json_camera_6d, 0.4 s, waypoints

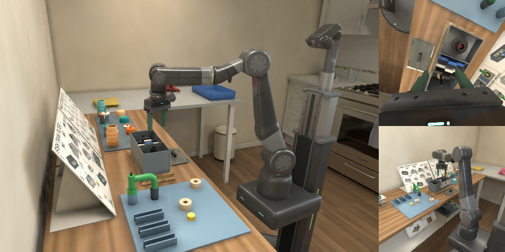R -138 -1 1132, -8 93 36, -65 23 -73, 66. Base. Camera 573, 3 -94 -34
{"arm": {"position": [-0.138, -0.001, 1.132], "rotation": [0.756, 0.290, -0.586, -0.649, 0.226, -0.726], "gripper": 0.066}, "base": [0.000, 0.000, 0.000]}

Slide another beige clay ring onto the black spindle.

{"arm": {"position": [-0.031, 0.084, 1.042], "rotation": [0.906, 0.305, -0.292, -0.380, 0.288, -0.879], "gripper": 0.066}, "base": [0.000, 0.000, 0.000]}
